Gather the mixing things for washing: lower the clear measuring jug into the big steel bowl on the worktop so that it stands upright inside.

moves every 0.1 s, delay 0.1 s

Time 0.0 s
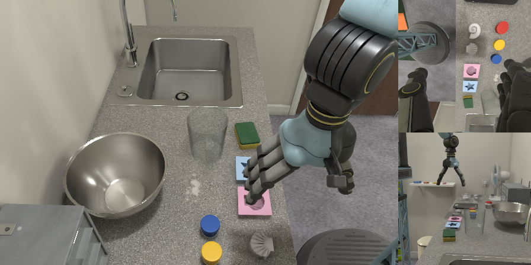C546 R549621336500600500400500503152t500408676i530590678m500590678r470590678e611465380

hold
R497501505t500503500i500497500m500497500r500497500
R492502514500498500500t500505500i500495500m500495500r500495500
R486504526500497500500
R480505536500497500500t500504500i500496500m500496500r500496500
R476506543500497501500t500503500i500496500m500496500r500496500
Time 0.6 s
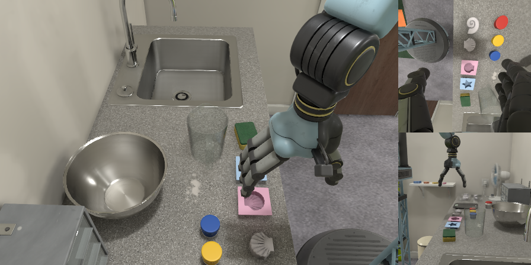C546 R545622344500600500400500501149t500413676i530585678m500585678r470585678e610466383

R474508548500496501500t500503500i500496500m500496500r500496500
R472508550500496501500t500503499
R472508551500496500500t500506502i500498501m500498501r500498501
R471508551501496500500t500499499i500500499m500500499r500500499
R472508551501496501500t500501501i500500499m500500499r500500499
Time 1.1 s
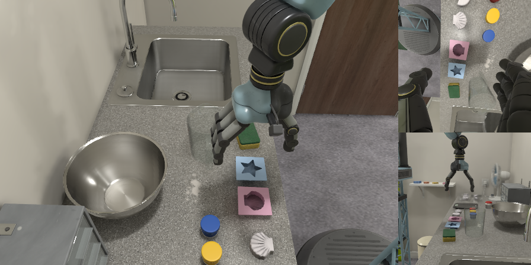C546 R530626368500600500400500494139t500418677i530580679m500580679r470580679e605473397

R472508550501496501500t500510502i500495501m500495501r500495501
R472508550500496501500t500500499i500501500m500501500r500501500
R472508550500496501500
R471508551500496501500
R475507546501497501500
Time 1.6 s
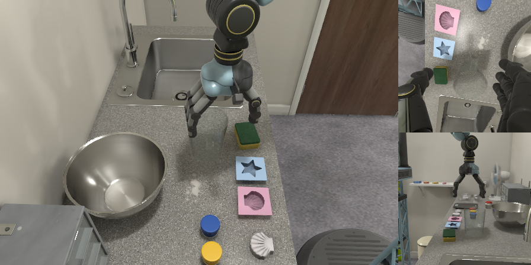C546 R515631394500600500401500486138t500419676i530580679m500580679r470580679e599483412

R479506538501497501500
R485504527501497501500
R490502518501497501500
R495501510
R498500503500499500500
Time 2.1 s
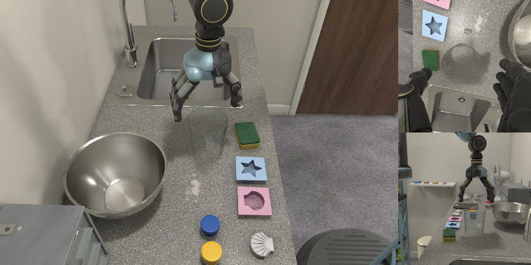C546 R506633410499600500402499481140t500417676i530580678m500580678r470580678e596492421

hold
hold
hold
hold
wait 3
R505507500500508500500
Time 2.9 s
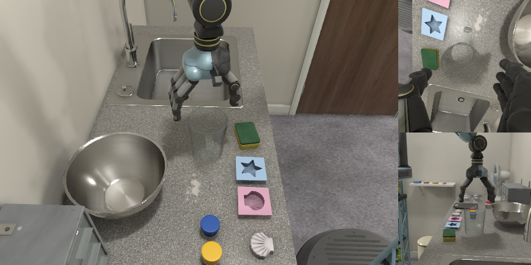C546 R505633410499600500402499480140t500417676i530580678m500580678r470580678e596492421

R508516501499515499500e496504500
R507527500499512499500e492511502
R504532502500505500500t500502500i500499500m500499500r500499500e489515503
R503530501t500506500i500495500m500495500r500495500
R501521499t500509500i500492500m500492500r500492500
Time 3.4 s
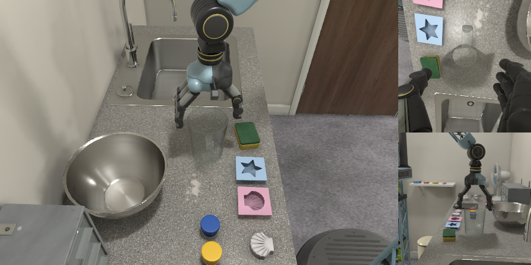C546 R508645410500600500400500495138t500418676i530580678m500580678r470580678e593496421

R501513499t500511500i500490500m500490500r500490500
R500508500i500490500m500490500r500490500
R500504500t500506500i500489500m500489500r500489500
Rt500505500i500490500m500502500r500490500
Rt500494500i500496500r500496500
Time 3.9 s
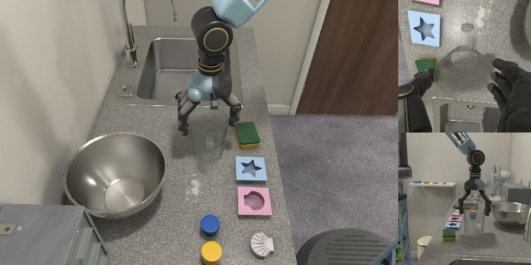C546 R508650410500600500400500495115t500429676i530564678m500567678r470564678e590500422

Ri500496500r500496500
Rt500499500i500500499m500498500r500499500
Rt500507500i500498500m500495500r500498500
Rt500512501i500496500m500492500r500496500
Rt500511501r500495500
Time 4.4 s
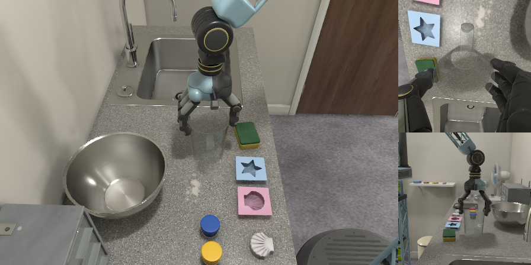C546 R508650410500600500400500495116t500429676i530560678m500568678r470561678e590500422

Ri500495500m500494500r500493500
hold
hold
Rt500509500
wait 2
R501492500
R501482500
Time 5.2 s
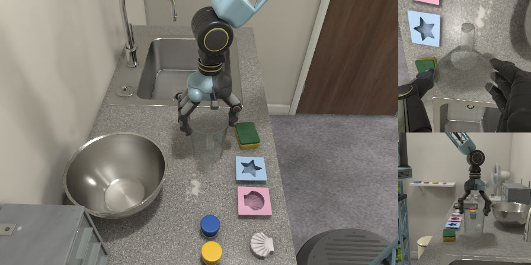C546 R508650410500600500400500495113t500430675i530558678m500567678r470560678e590500422

R500468500
R499458499
R494449496
R489446492
R480449487
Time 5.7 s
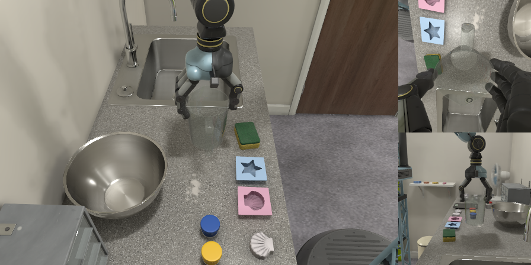C546 R506631409499600500400499495113t500430675i530558678m500567678r470560678e596491420

R472454482
R463465476
R457474472
R454485470
R452492469
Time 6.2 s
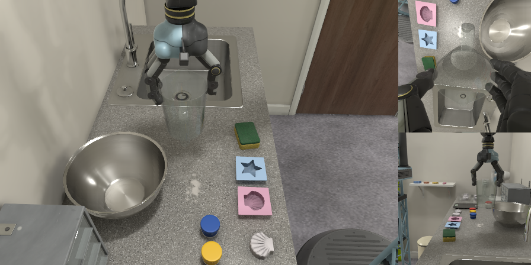C546 R489611398500600500400500495113t500430675i530558678m500567678r470560678e593490412

R452497468
R451499468e465538478
R451500468
R453501470
R458502472
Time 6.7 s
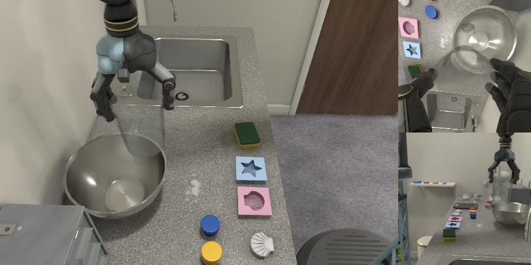C546 R464610381501600500400501495113t500430675i530558678m500567678r470560678e575508400

R465503476
R476505484
R485506491
R494504497
hold
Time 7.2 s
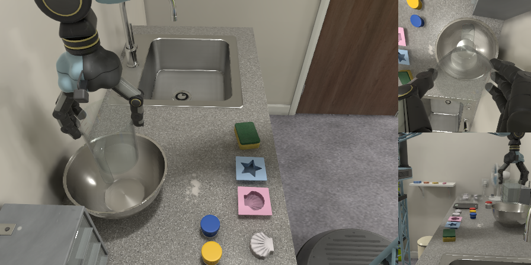C546 R450613371500600500400500494113t500430675i530558678m500567678r470560678e564527386

hold
hold
R500499500
hold
R500504500
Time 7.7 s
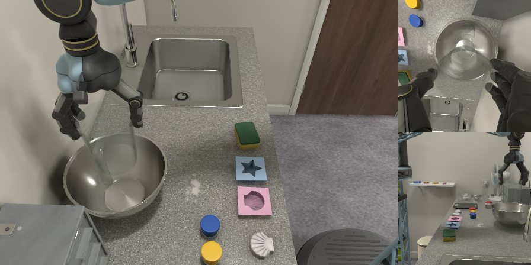C546 R450613371500600500400500494113t500430675i530558678m500567678r470560678e564528386

R499514500
R497527500
R496538500
R497545501
R499548501
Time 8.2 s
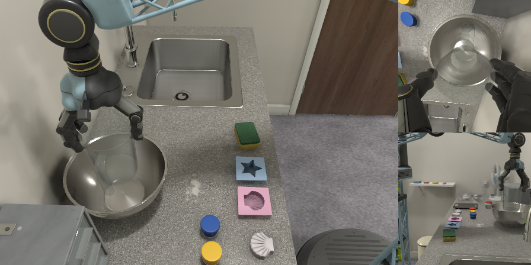C546 R448626371500600500400500494113t500430675i530558678m500567678r470560678e562534386

R500545501
R501539500
R501528500
R501519499
R500511500
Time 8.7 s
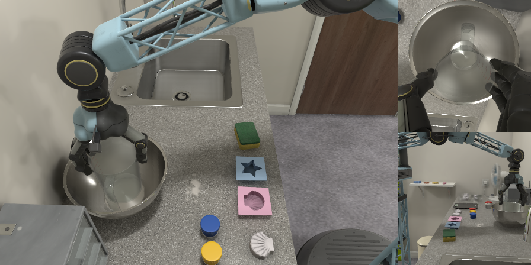C546 R448646372500600500400500494113t500430675i530558678m500567678r470560678e559545385

R500507500
R500503500
hold
R501500499
hold
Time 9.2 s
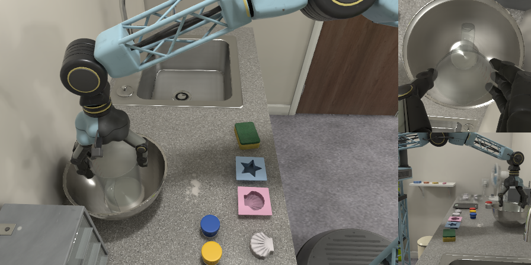C546 R448649372500600500400500494113t500430675i530558678m500567678r470560678e558547385

hold
hold
hold
R501500500t500505501i500498500m500497500r500497500
Rt500501500i500500501m500500501r500500501
Rt500499500i500501500m500501500r500501500
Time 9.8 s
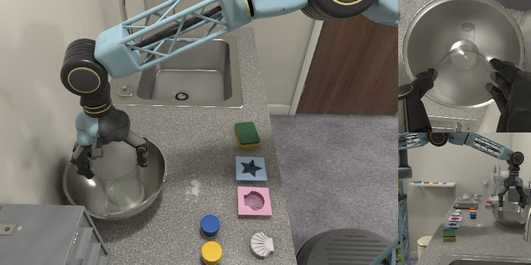C546 R448649372500600500400500494114t500430675i530559678m500567678r470561678e558547385

R500500500t500499500
Rt500499500i500501500m500501500r500501500
Rt500498500i500502500
Rt500495500i500505500m500505500r500506500
Rt500493500i500512500m500507500r500510500
